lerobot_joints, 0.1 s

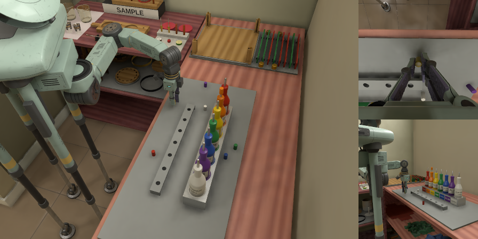R joints -77 93 80 129 81 96 151, 589 79 51, 1 0 -100, 40 92 0, 13. Torso joints 610. Base. Camera 554 -883 981, 4 67 -74, 99 -10 -4
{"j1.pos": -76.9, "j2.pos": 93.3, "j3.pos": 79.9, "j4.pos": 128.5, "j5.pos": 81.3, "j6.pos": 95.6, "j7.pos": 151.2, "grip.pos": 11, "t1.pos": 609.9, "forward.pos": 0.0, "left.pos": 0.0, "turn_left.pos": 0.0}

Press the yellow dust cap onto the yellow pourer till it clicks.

{"j1.pos": -73.3, "j2.pos": 96.0, "j3.pos": 76.2, "j4.pos": 126.0, "j5.pos": 77.1, "j6.pos": 97.3, "j7.pos": 149.3, "grip.pos": 0, "t1.pos": 609.9, "forward.pos": -0.2, "left.pos": 0.1, "turn_left.pos": 0.0}
